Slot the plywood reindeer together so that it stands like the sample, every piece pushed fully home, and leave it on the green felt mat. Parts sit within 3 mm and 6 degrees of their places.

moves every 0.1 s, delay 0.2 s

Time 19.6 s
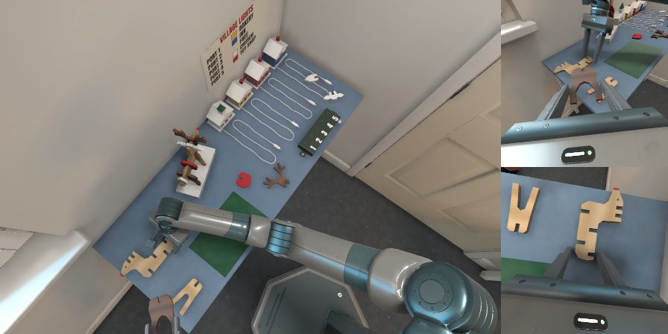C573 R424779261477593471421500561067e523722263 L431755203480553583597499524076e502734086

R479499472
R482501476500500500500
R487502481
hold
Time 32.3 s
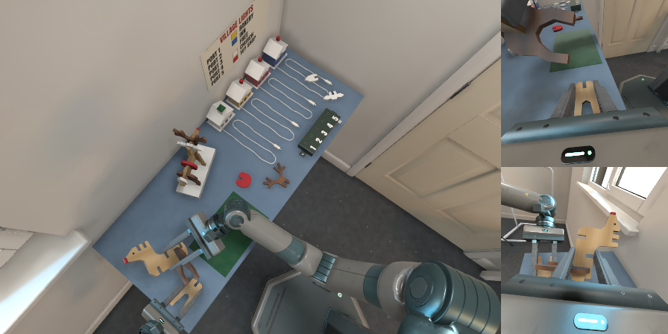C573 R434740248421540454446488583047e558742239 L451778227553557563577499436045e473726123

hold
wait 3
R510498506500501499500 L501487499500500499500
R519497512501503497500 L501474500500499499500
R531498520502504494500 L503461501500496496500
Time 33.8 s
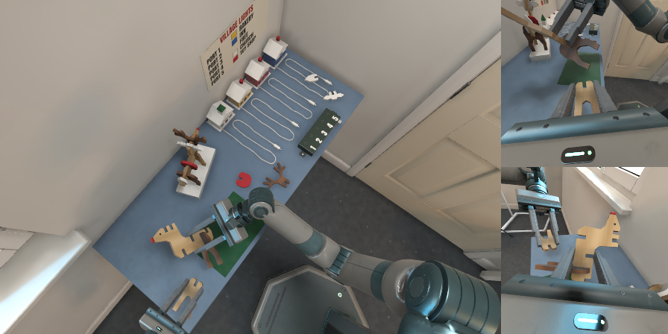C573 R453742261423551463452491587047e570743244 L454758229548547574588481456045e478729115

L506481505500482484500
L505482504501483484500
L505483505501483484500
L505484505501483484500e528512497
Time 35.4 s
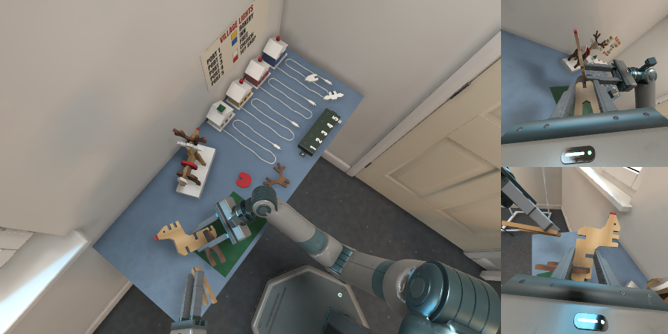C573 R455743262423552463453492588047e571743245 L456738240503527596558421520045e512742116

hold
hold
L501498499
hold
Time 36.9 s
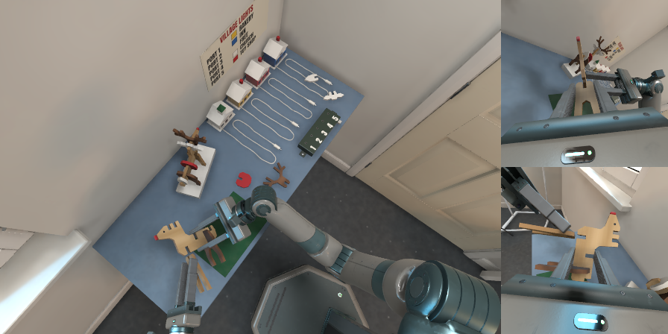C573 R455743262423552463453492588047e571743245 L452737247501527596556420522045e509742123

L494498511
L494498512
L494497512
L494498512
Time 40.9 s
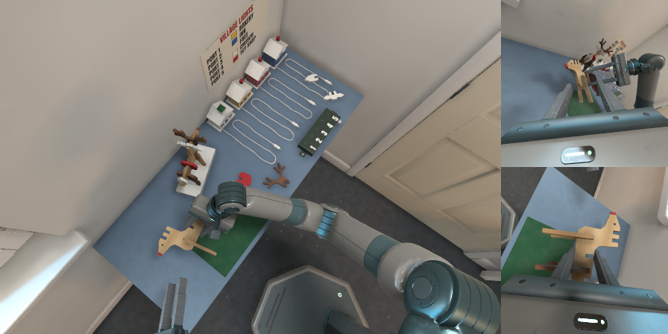C573 R451749271450584479417460538047e559733275 L445731233501533594559424526062e501739113

R509512499511497516500
R512511497508499517500
R512509496506500515500
R510507496504500513500
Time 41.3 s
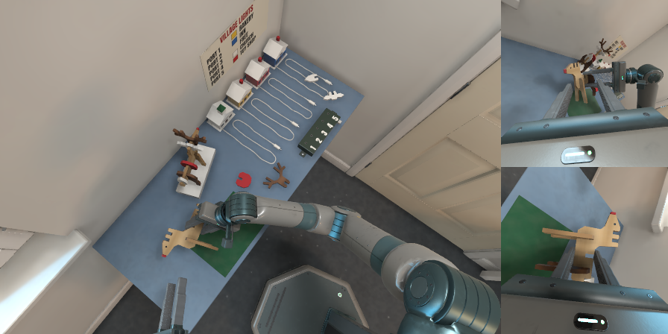C573 R452753273438578489423442525047e569735274 L445731233501533594559424526062e501739113

R510504496504500512500
R511499496504500514500
R514496495505500516500
R517494494506500519500e549500482
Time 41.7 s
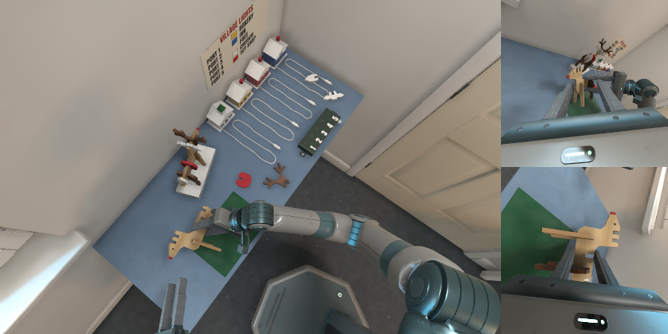C573 R455756271426567493433429522047e583738268 L445731233501533594559424526062e501739113

R519494493507500520500e551498482
R519496493507500521500
R519497494507500521500
R519498494507500521500
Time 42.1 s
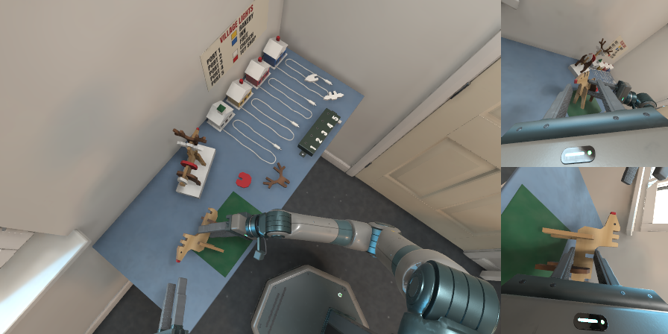C573 R461754270414550497450415516047e599738262 L445731233501533594559424526062e501739113

R519499494507500521500
R519500493506500521500
R518501494506500520500
R517502495506500519500
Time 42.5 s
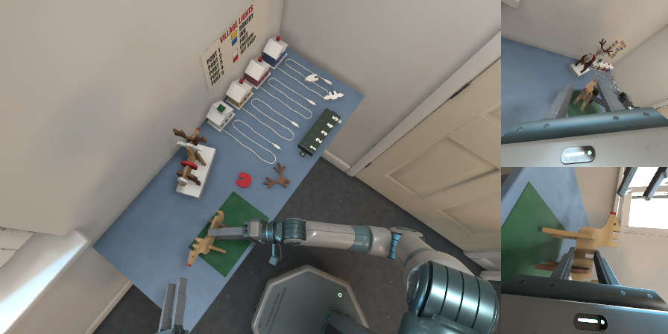C573 R467754268404528500472404508047e615736258 L445731233501533594559424526062e501739113

R515503496505501516500
R512503496504500514500
R509502496503500509500
R505500498502500505500
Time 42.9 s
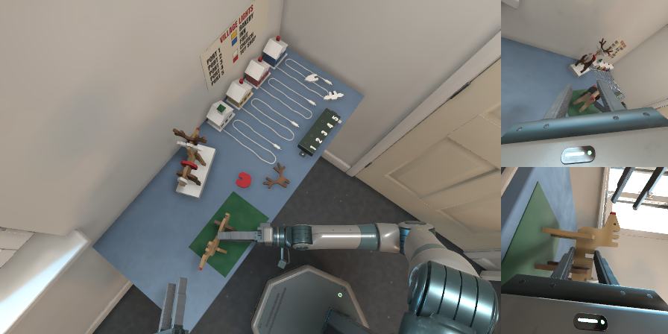C573 R472755266400507502494400502047e622732262 L445731233501533594559424526062e501739113

hold
R501500499
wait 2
R501500499500500500515
hold
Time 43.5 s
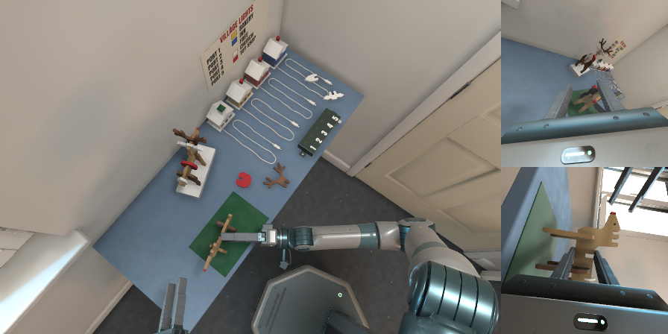C573 R474755266400500502500400500047e623731264 L445731233501533594559424526062e501739114

hold
hold
R507498499
R519498499
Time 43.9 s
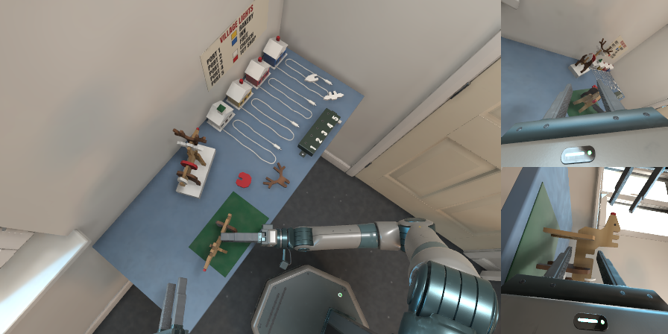C573 R474756266400500501500400500062e623731264 L445731233501533594559424526062e501739114

R535497499
R548495498
R553486498500499499500
R551473497501498499500
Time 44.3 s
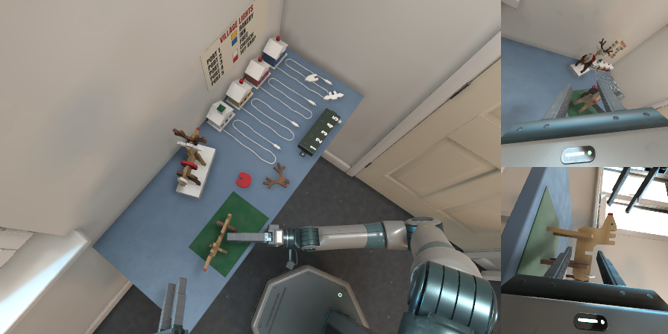C573 R481755266400500502500400500062e627728265 L445731233501533594559424526062e501739114

R537467495502494496500
R517472491504489492500
R500482490506485489500
R491490489507483487500
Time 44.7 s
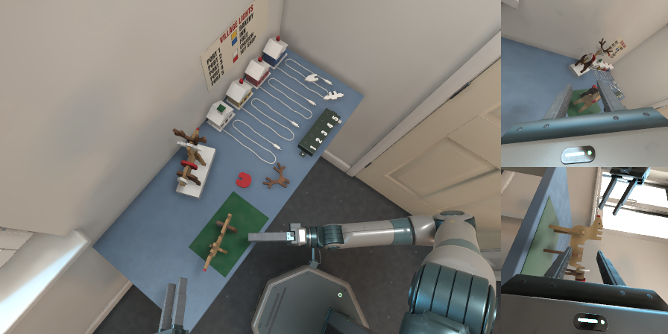C573 R497747265400504498496400499062e643717268 L445731233501533594559424526062e501739114

R489495489507482486500
R490496488507482486500
R491497488507481486500
R491497488507481486500
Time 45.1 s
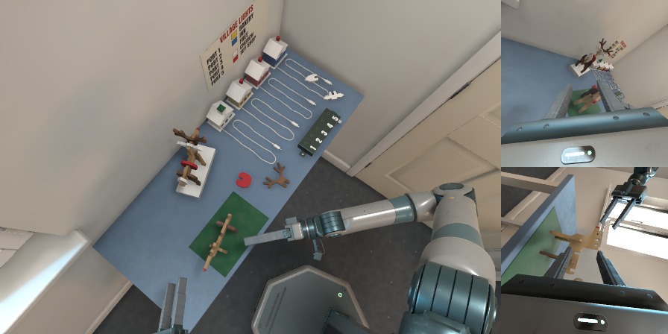C573 R494744261404520479482402489062e640708285 L445731233501533594559424526062e500739114

R491498489507482486500
R492498490507482485500e447457559
R493498491507482485500e448462549
R493497491507482485500e450469539
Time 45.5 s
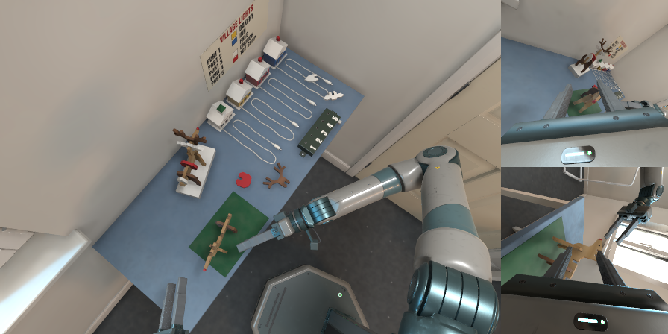C573 R491744257415537462470408476062e627696308 L445731233501533594559424526062e501739114

R494496490507481486500e453479528
R493495490507481486500e454487520
R494495490507481486500
R493496490507481485500
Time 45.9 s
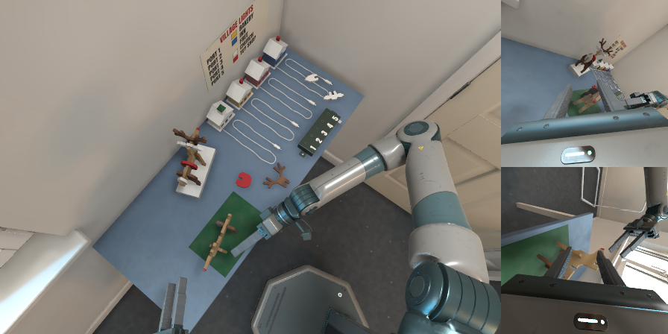C573 R488743255432554450462416462062e610686322 L445731233501533594559424526062e501739113

R495496492507482485500
R496497495506482485500
R501498502506483484500
R506501510505483483500
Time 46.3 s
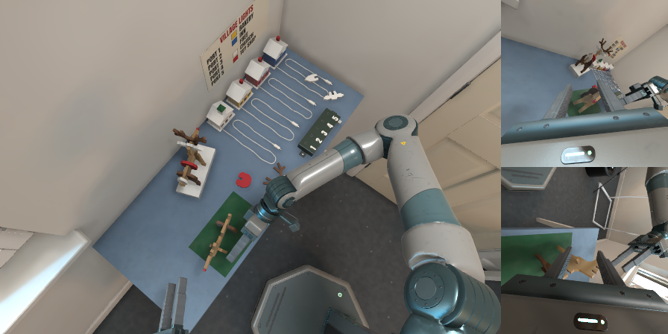C573 R486742253454568443458427446062e595685325 L445731233501533594559424526062e501739113

R511502518505484482500
R514503524504485481500
R516504526504486481500
R517503527504486481500
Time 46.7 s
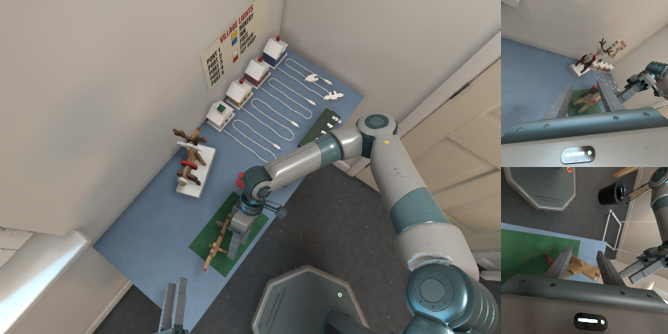C573 R488743257480578441456439434062e582685326 L445731233501533594559424526062e501739113

R517503527504486481500
R516502528505486481500
R516503528505486481500
R517503529505486481500
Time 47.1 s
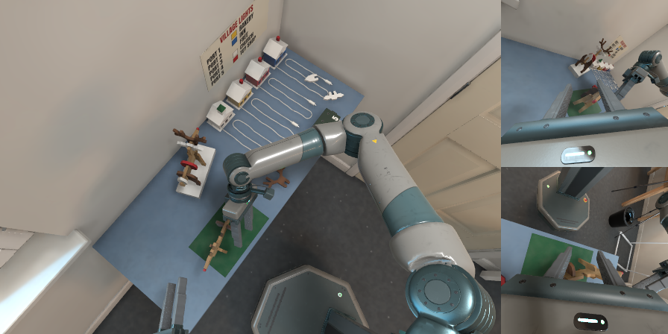C573 R493744266508582443456451424062e571684326 L445731233501533594559424526062e501739113

R519506533505488481500
R523510539506490481500
R527515547506495482500e484488502
R531520551507500485500e495487505
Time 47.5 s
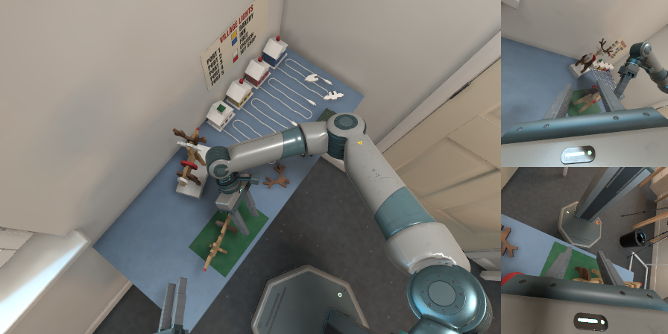C573 R499746277534580450459465416062e560683325 L445731233501533594559424526062e501739113

R532523554508504487500e504489506
R533524554508506489500
R532525553508507489500
R531524552507507490500
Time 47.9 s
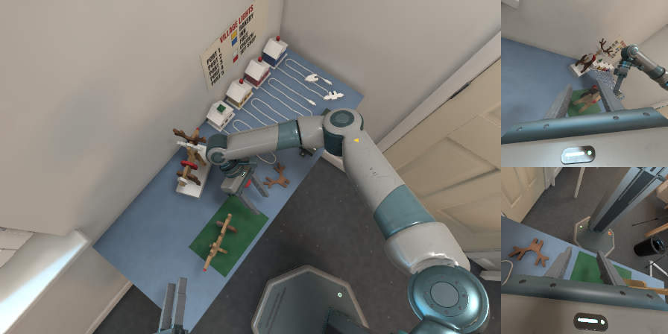C573 R509753294549575456454479414062e558679326 L445731233501533594559424526062e501739113

R529523548507506490500
R527520544507506491500
R522517536506505493500
R518513529505503495500
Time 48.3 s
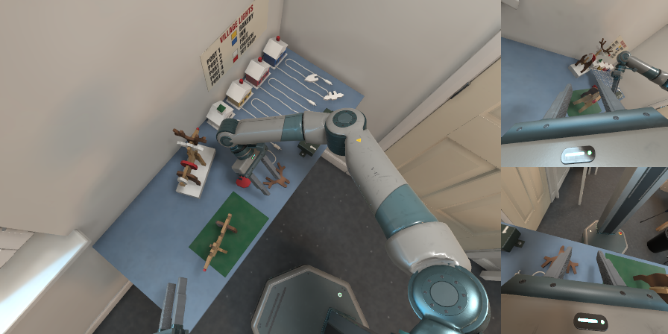C573 R519761312554572457445491417062e560680326 L445731233501533594559424526062e501739113

R513509520504502496500
hold
hold
hold
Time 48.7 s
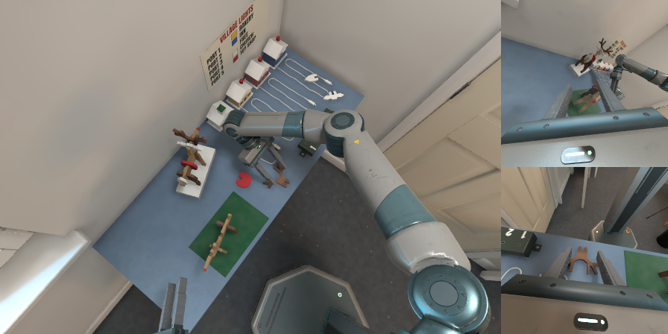C573 R525766322557570458441499419062e560681326 L445731233501533594559424526062e501739113

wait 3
R500499498
hold
hold
R505509495500500500494
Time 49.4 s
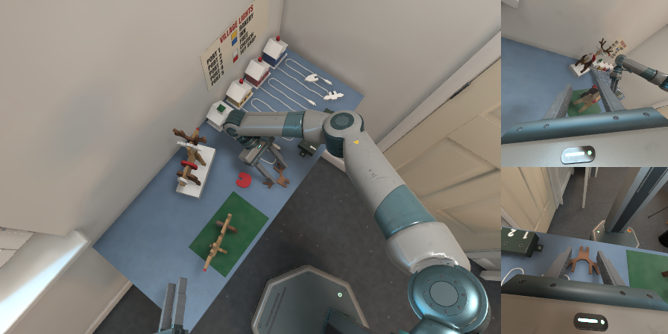C573 R525766323557571458441500419062e559681326 L445731233501533594559424526062e501739113

R510518491500500500490
R513525489
R513525489
R511521491
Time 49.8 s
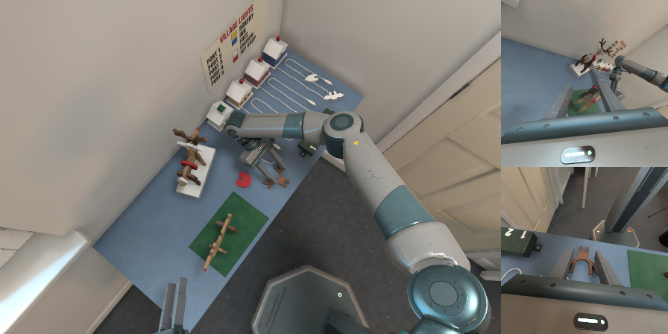C573 R526769322557571458441500419052e560683325 L445731233501533594559424526062e501739113

R509516492e502505497
R505509495
hold
hold
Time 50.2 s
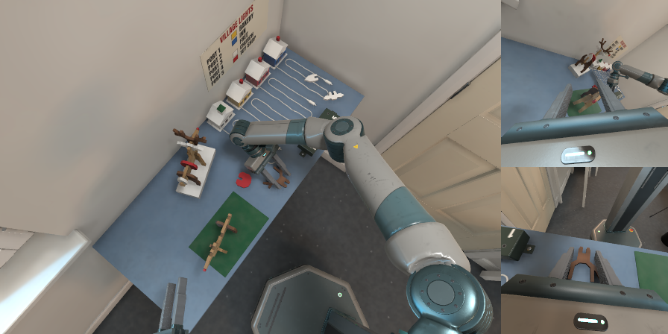C573 R530777319557570458441500419052e562686324 L445731233501533594559424526062e501739113

R500499498500500501460
R501499498500500501460
R501498499500500500460
R501498499500500500490
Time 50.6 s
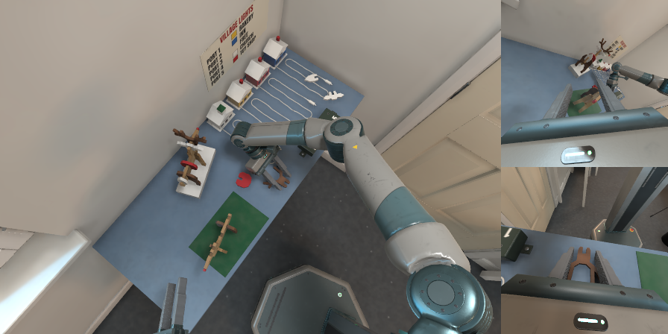C573 R530778318557571458441500419050e562686324 L445731233501533594559424526062e501739113

R500498499500500500490
R500499499500500500490
hold
R501499499
hold
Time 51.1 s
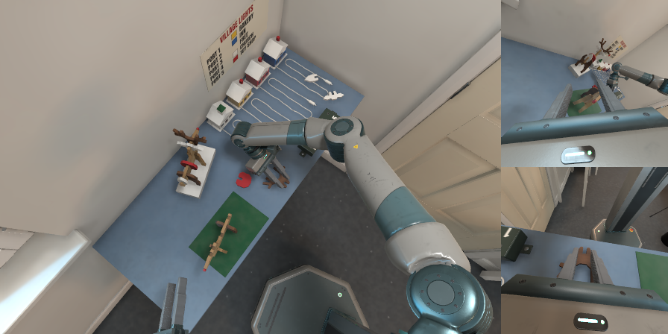C573 R530778318557571458441500419031e562686324 L445731233501533594559424526062e501739113

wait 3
R500487498
R500474497500499501500
R496459493499497504500
R493453487497495508500
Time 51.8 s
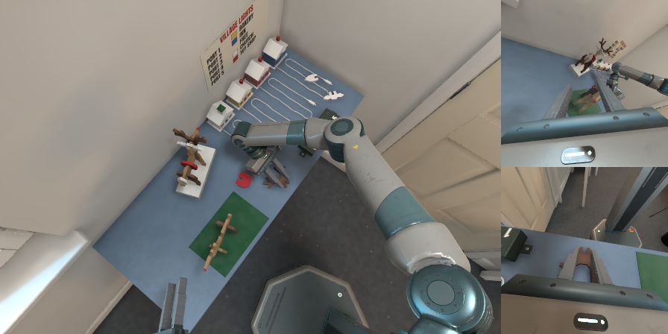C573 R530777318557571458441500419031e562686324 L445731233501533594559424526062e501739113

R488452480495492512500
R485456475493489515500
R483460472492488517500
R482462471492487518500
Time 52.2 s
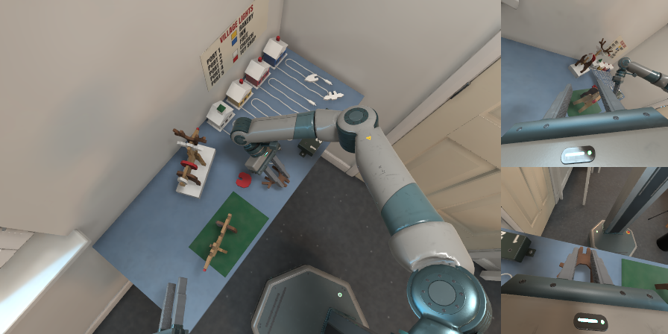C573 R528763315553574460446494416031e569678329 L445731233501533594559424526062e501739113

R482462470492488518500e511482507
R482461471493488518500
R482461470492488518500
R482463471492487518500
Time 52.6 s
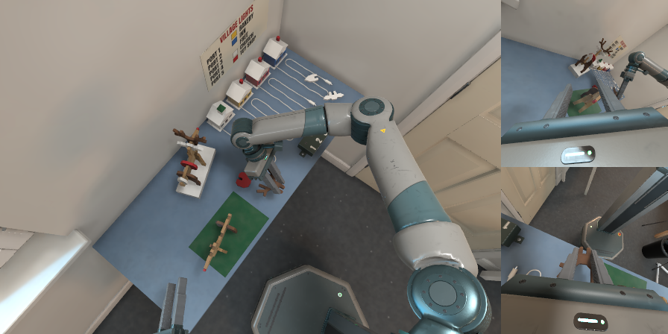C573 R522750306543581461462477410031e575672332 L445731233501533594559424526062e501739113

R481466471492487518500
R480470472493486517500
R480475473494486517500
R479479474494486517500
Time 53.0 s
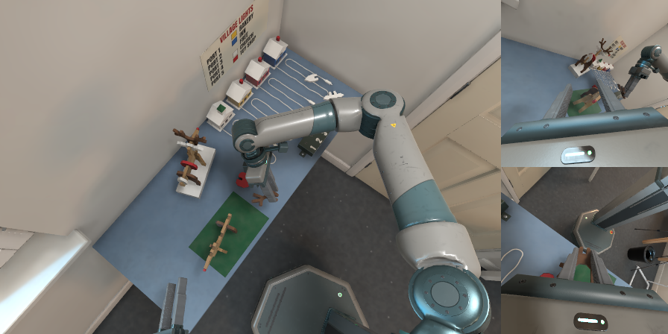C573 R516738296532586459483463409031e578667333 L445731233501533594559424526062e501739113

R479482475495486518500
R479482475495486518500
R480483475495486518500
R480483475494486518500
